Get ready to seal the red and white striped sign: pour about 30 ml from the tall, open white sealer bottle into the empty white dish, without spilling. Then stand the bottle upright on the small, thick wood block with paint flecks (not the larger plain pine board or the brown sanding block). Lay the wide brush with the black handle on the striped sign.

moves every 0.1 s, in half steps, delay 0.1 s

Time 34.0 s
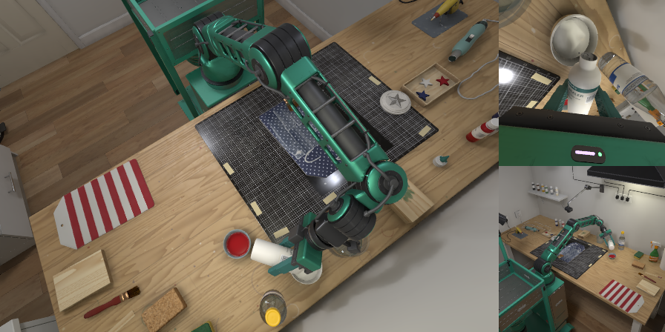C567 R500681252447580472474453416057e505597355

hold
hold
hold
hold
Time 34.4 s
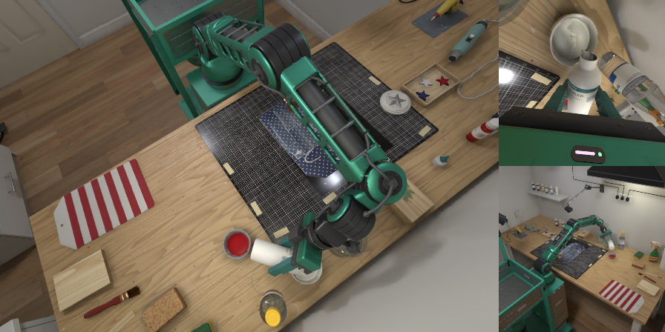C567 R500681252447580472474453416057e505596355

hold
hold
hold
hold
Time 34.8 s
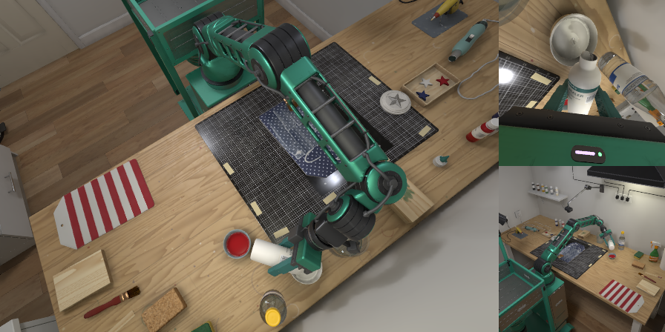C567 R500681252447580472474453416057e505596355

hold
hold
hold
R494504505498500494500
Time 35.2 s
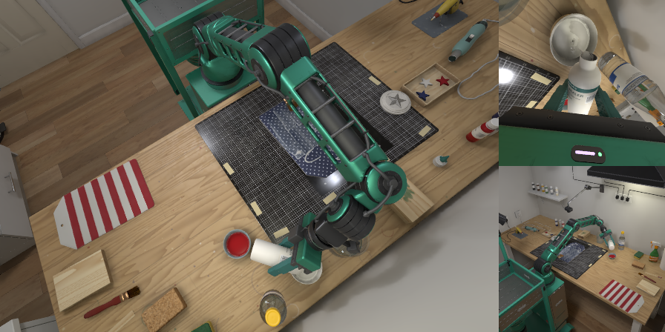C567 R500681252447580472474453416057e505596355

R495508504497500485500
R495502504492502476500
R502496503492500471500
R504486502490500470500
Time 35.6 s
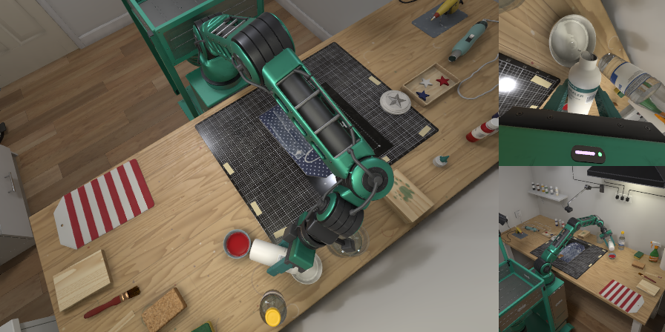C567 R500682251456584469468453418057e496590355

R506484501490500470500
R507482503492500471500
R507482503491500474500
R508482501492498476500
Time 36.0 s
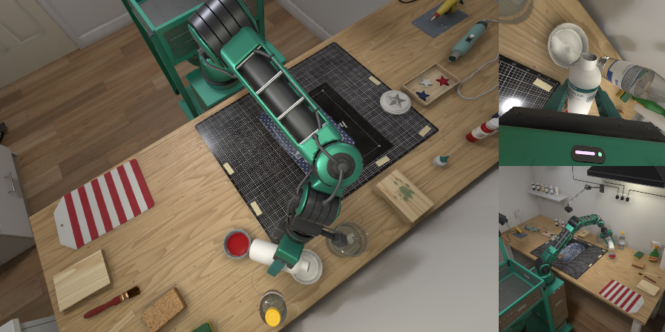C567 R502679251474589463459455421057e478578356

R506482501494498477500
R503484500496500481500
R504486502495500486500
R502494503497500492500
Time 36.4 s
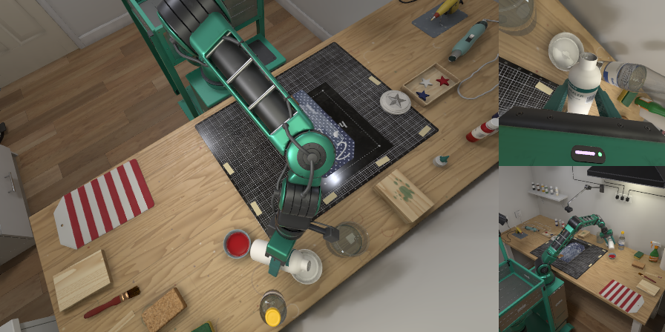C567 R503677251487590459453458422057e466572359

R500494503
hold
hold
hold
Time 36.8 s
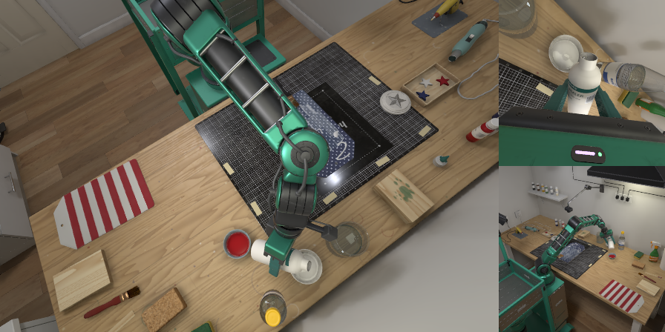C567 R503676251489590458452459423057e463571360

hold
hold
hold
hold
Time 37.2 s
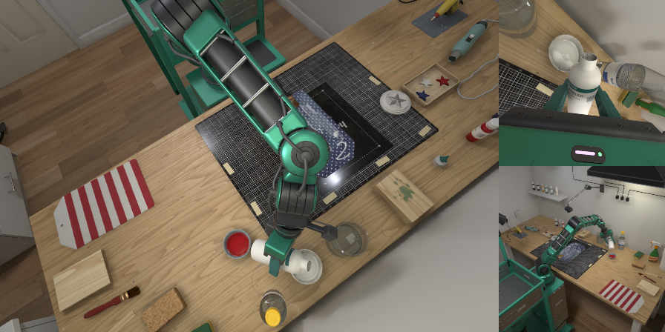C567 R503676251489590458452459423057e464571360

hold
hold
hold
hold
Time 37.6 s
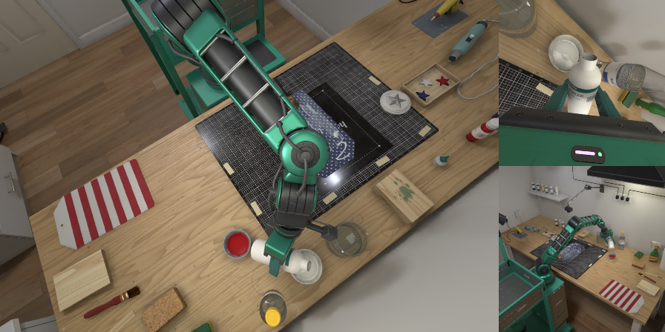C567 R503676251489590458452459423057e464571360

hold
hold
hold
R500494503499500496500
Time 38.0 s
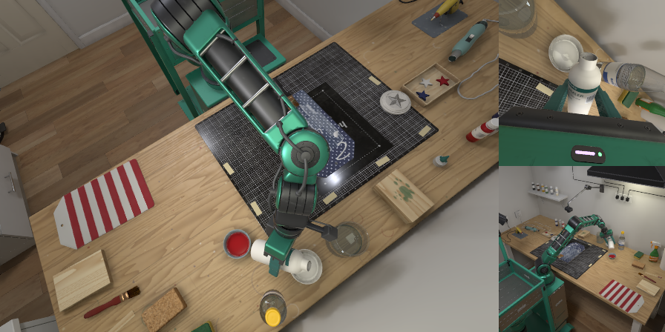C567 R503676251489590458452459423057e464571360

R497492502497500490500
R496486501493500480500
R497480502492500471500
R495476504489500464500
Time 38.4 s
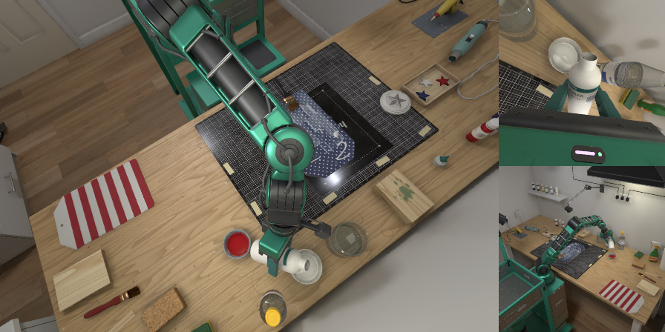C567 R503675251498590455448461424057e458570361

R494474505486498461500
R491474504487498458500
R492474506487498455500
R491472509487500455500
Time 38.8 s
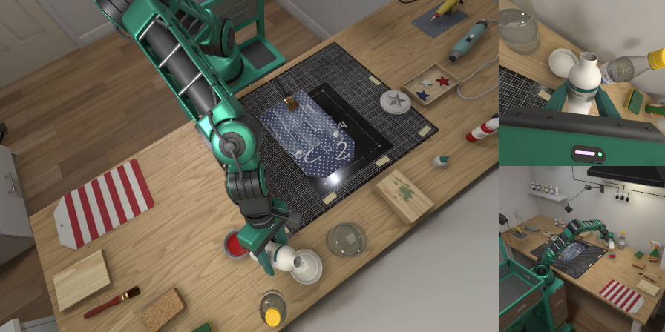C567 R502670251522582448438470427057e439565367

R493470515485500456500
R500470527485502456500
R508468541485502456500e422528502
R521466559485502459500e432528505
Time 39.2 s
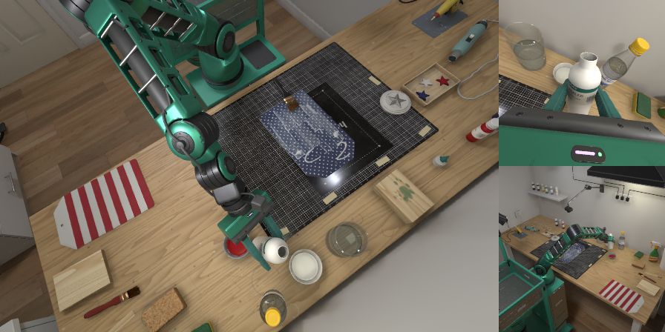C567 R502665255545566440430484430057e420565373

R530464572485504459500
R551466584487502462500
R568472584489498468500
R589482581493494480500
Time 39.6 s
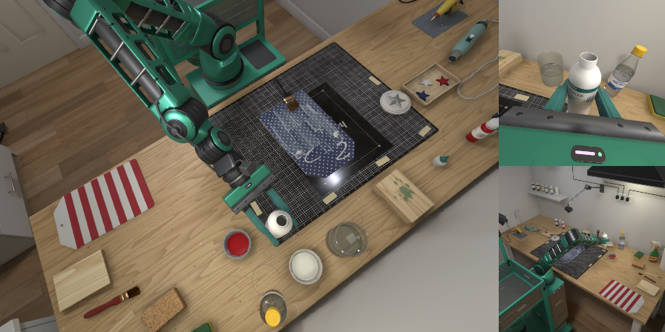C567 R508660267558548434426496433057e407566379

R596490571498492494500
R606494571500490500500e554508456
R605496570500488500500e556510452
R604498568502488499500e562512450
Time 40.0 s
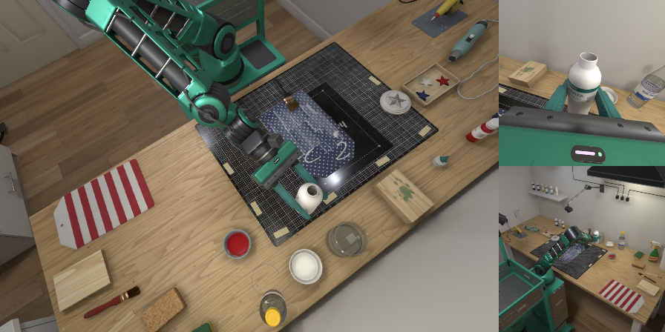C567 R531658285565541436430500429057e413565377

R604496565500488500500e570514449
R610496556500488500500e572522443
R613496544500486500500e573530434
R616496530500484500500e571542428
